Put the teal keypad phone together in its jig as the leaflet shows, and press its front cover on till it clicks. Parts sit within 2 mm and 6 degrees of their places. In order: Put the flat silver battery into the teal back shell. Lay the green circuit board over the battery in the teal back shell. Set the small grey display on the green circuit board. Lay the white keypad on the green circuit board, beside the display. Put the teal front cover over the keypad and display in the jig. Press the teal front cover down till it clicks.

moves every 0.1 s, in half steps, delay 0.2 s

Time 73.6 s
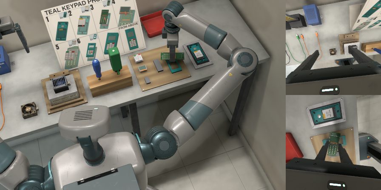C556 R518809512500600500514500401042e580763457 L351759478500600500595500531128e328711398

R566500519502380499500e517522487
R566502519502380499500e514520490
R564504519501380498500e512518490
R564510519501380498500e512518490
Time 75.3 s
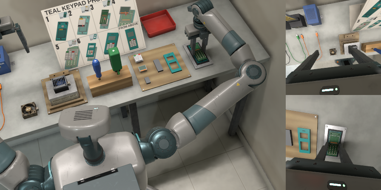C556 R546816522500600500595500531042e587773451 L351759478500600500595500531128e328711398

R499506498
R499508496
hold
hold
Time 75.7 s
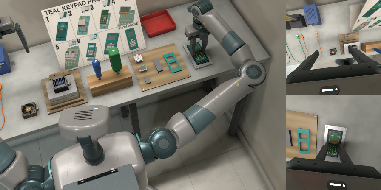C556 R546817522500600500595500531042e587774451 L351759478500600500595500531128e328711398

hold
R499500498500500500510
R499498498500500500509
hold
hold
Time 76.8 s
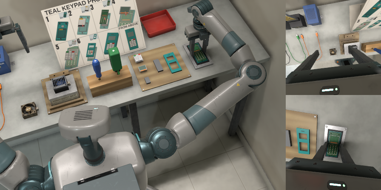C556 R546817522500600500595500531051e587774451 L351759478500600500595500531128e328711398

R390462465e469462530
R376470460e462458536
R370478458e457458539
R369484456e452460543
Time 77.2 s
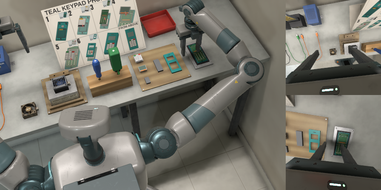C556 R531811517500600501595499531060e582768455 L351759478500600500595500531128e328711398

R369490456e448460544
R369494456e441460548
R367498457e435460550
R370504458e431464551
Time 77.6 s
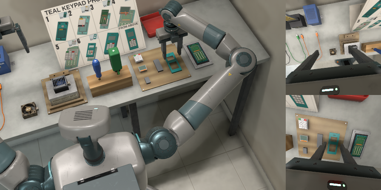C556 R509809511501600501595499531060e574761462 L351759478500600500595500531128e328711398

R375512461e429466549
R397522467
R426528473
R458520485
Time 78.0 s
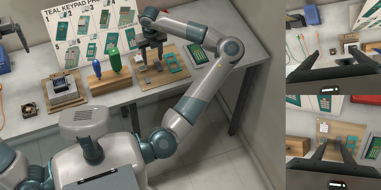C556 R488810504501600501595499531060e563755471 L351759478500600500595500531128e328711398

R481510491
hold
hold
hold
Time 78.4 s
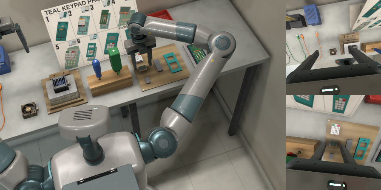C556 R480814502500600500595499531060e560755473 L351759478500600500595500531128e328711398

R502510499500500500488
R502520499
R502522499
R502516499
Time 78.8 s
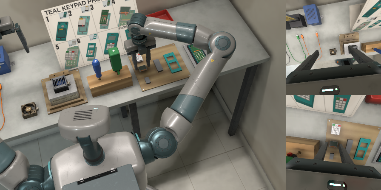C556 R480815502500600500595500531048e560755473 L351759478500600500595500531128e328711398

hold
R499502498
hold
R499498498500502500483
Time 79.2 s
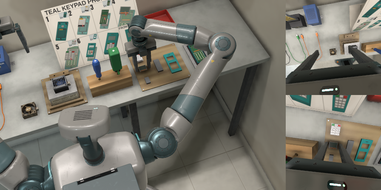C556 R481817502500600500595500531048e560757473 L351759478500600500595500531128e328711398

hold
hold
R499498498500500500500
hold
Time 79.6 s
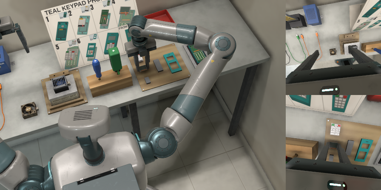C556 R481817502500600500595500530035e560757473 L351759478500600500595500531128e328711398

R499498498500500500496
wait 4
R513484502
R532470510
R560464522e532502474
R586466534e545510467
R603474541e552520462
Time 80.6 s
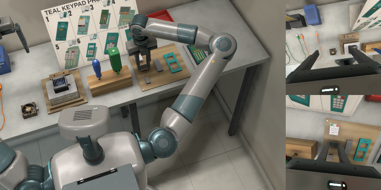C556 R484815503500600500595500530035e563757471 L351759478500600500595500531128e328711398

R610480544e550526465
R613488545e546528466
R614492544501498498500e543526467
R614496544
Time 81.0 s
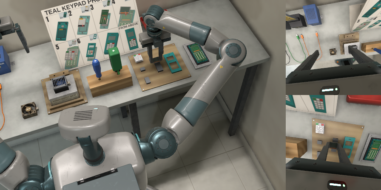C556 R501811510499600500595501530035e572761464 L351759478500600500595500531128e328711398

R614498544
R614502544
R613504545
R608510542
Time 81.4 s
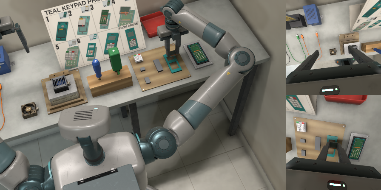C556 R520810518499600500595501531035e579766459 L351759478500600500595500531128e328711398

R598514539e517516485
R579518530e511510488
R555520520
R530514510
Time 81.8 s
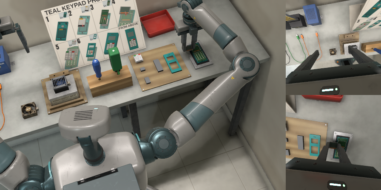C556 R539813526499600500595501531035e582769456 L352759478500600500595500531128e328711398

hold
hold
hold
hold
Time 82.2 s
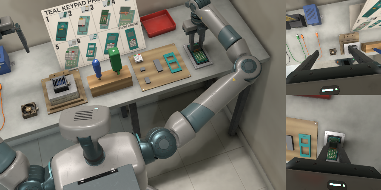C556 R544815528500600500595500531035e583770455 L351759478500600500595500531128e328711398

R498498499
R498500499
R498502499
R498504499
R498506499
R499506498
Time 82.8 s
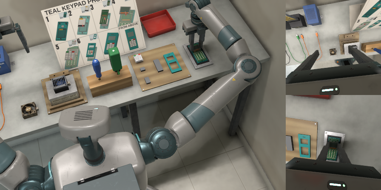C556 R544816528500600500595500531035e583770456 L351759478500600500595500531128e328711398

hold
hold
hold
R499500498500500500510
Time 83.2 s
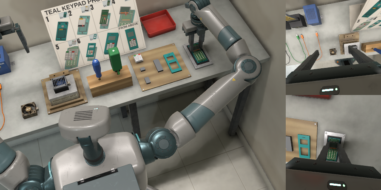C556 R544816528500600500595500531035e583771456 L351759478500600500595500531128e328711398

R499498498500500500509
hold
hold
hold
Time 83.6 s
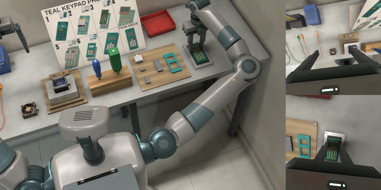C556 R544817528500600500595500531045e583771456 L351759478500600500595500531128e328711398

R499496496500500500497
hold
hold
hold
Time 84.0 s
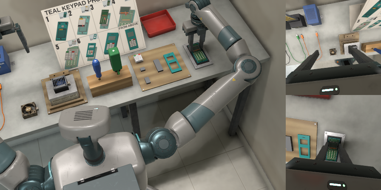C556 R544816528500600500595500531042e583771456 L351759478500600500595500531128e328711398

hold
hold
R498496499500500500503
hold
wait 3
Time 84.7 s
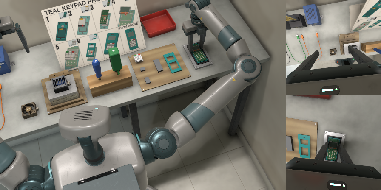C556 R544816528500600500595500531045e583771456 L351759478500600500595500531128e328711398

hold
R473480493502500499513
R445464489
R408456484
R384460481
R371470476e450460543
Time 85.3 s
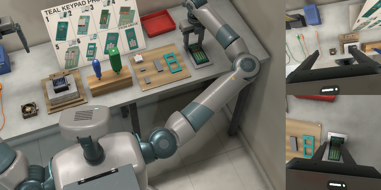C556 R536812527500600501595500531058e581768458 L352759478500600500595500531128e328711398

R364480476498500501500e444458545
R364486476e440460546
R362490475e435462548
R362494475e431466549
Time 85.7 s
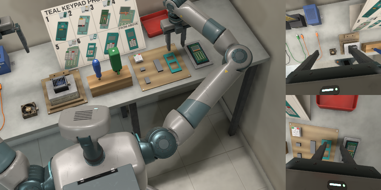C556 R514808524501600500595499531058e572761465 L351759478500600500595500531128e328711398

R362498475e423468551
R364506476e421472550
R371512476e420476548
R393520481e434488539
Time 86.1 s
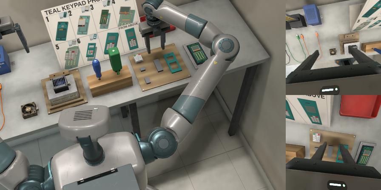C556 R491808520501600500595499531058e560755473 L351759478500600500595500531128e328711398

R421526485e451496531
R456522492
hold
hold
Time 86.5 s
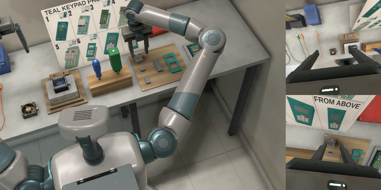C556 R475812518501600500595499531058e550753479 L351759478500600500595500531128e328711398

hold
hold
hold
hold
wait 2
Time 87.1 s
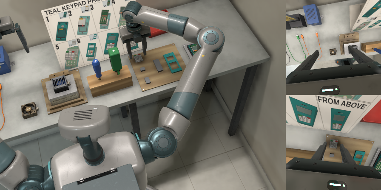C556 R475813518500600500595500531058e550754479 L351759478500600500595500531128e328711398

R501510498500500500488
R502522499
R504524499
R501516498
hold
R499502496
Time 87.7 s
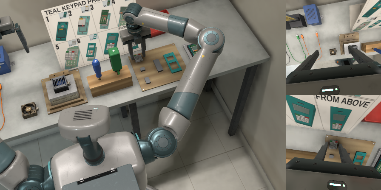C556 R475816518500600500595500531046e551755479 L351759478500600500595500531128e328711398

R499500498
R499500498500500500483
hold
hold
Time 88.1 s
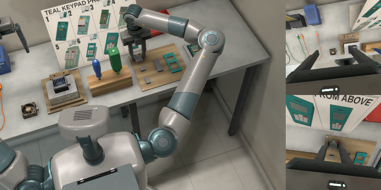C556 R475817518500600500595500531046e551756479 L351759478500600500595500531128e328711398

hold
R499498498
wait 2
R516484498
R539470497
R572462496
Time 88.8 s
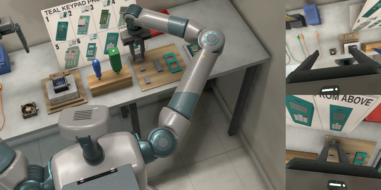C556 R476817518500600500595500531033e551756479 L351759478500600500595500531128e328711398

R599466497e563508459
R618474498e575516450
R626482497e576522447
R628486497
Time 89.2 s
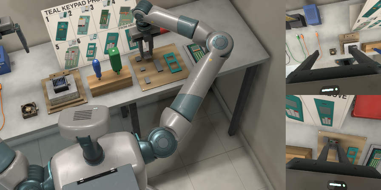C556 R490811518499600500595501531033e562757472 L351759478500600500595500531128e328711398

R628490497
R628496497
R630498496
R629502494
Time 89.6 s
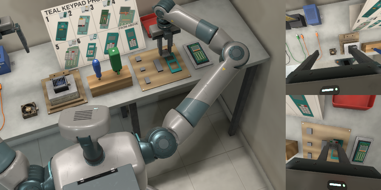C556 R512810517499600500595501531033e575763463 L351759478500600500595500531128e328711398

R627504495e552536448
R622510497e546532450
R613514497
R591518497
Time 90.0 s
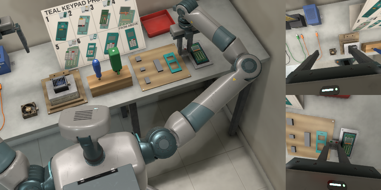C556 R534811517499600500595501531033e584770453 L352759478500600500595500531128e328711398

R563520497
R534514496
hold
hold
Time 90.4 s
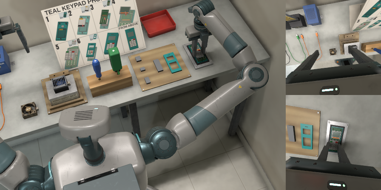C556 R547814517500600500595501531033e589774448 L352759478500600500595500531128e328711398

R499498498
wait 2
R499500498
hold
R498502499
R497504497
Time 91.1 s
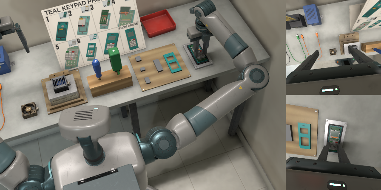C556 R548815517500600500595500531033e589775448 L351759478500600500595500531128e328711398

R497506497
R499508498
hold
hold
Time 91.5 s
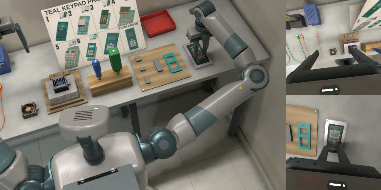C556 R548816517500600500595500531033e589775448 L351759478500600500595500531128e328711398

hold
R499500498502500499510
R499498498502500499509
hold
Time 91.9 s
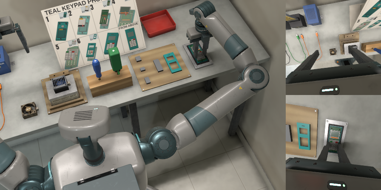C556 R548816517500600500595500531043e589775448 L351759478500600500595500531128e328711398

hold
hold
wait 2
R477476492500500500532
R451458487
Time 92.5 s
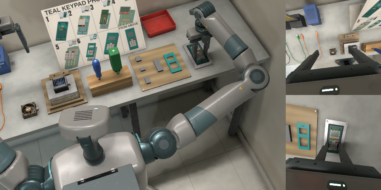C556 R548816517500600500595500531042e589775448 L351759478500600500595500531128e328711398

R413452479
R387462474e465456537
R373482470
R373498470
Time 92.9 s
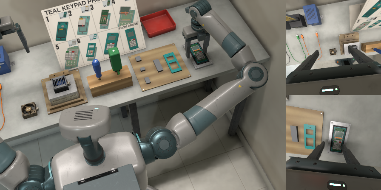C556 R538811515500600501595500531074e586771452 L351759478500600500595500531128e328711398

R397518473
R426530481
R459526489
R481514493
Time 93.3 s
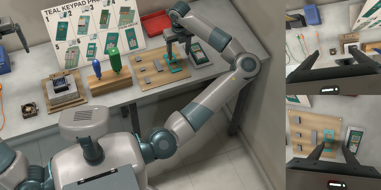C556 R519811511501600501595499531074e580766458 L351759478500600500595500531128e328711398

hold
hold
hold
R499516498500500500488
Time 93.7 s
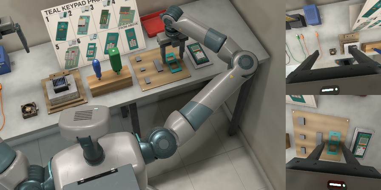C556 R515814510500600500595500531074e580767458 L352759478500600500595500531128e328711398

R502532499
R501534498
R499522498
R498510499
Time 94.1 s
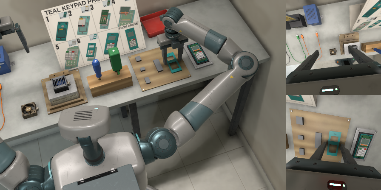C556 R516818510500600500595500531062e580769458 L351759478500600500595500531128e328711398

hold
hold
hold
R499498498500500500483
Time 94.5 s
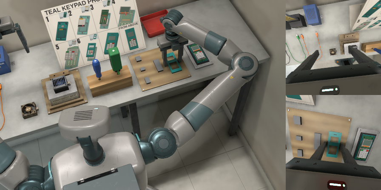C556 R515820510500600500595500531062e581769458 L351759478500600500595500531128e328711398

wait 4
R499496496500500500495
hold
hold
R499498498
hold
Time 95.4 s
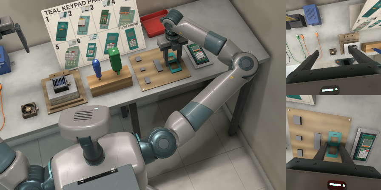C556 R515820510500600500595500531050e581769458 L351759478500600500595500531128e328711398

R501494498
R506476500
R518456505e499482496
R542442517
R570440526
R595454535
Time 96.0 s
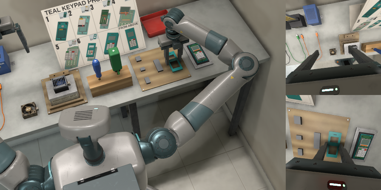C556 R517815511500600500595500531050e581767457 L351759478500600500595500531128e328711398

R609474540
R609496540
R600514536
R574528527
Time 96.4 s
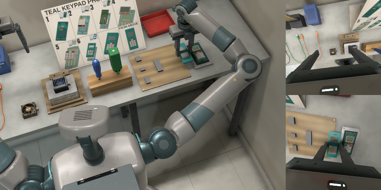C556 R533809517499600500595501531050e584769454 L351759478500600500595500531128e328711398

R549534517e509510489
R523526508e506506492
hold
hold
